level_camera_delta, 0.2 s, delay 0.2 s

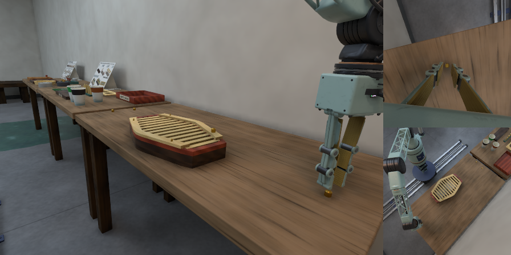R 349 254 475, 0 100 0, -94 0 -35, 29. Camera 307, 1 29 96, 100 -4 0

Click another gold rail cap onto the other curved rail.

R500527500
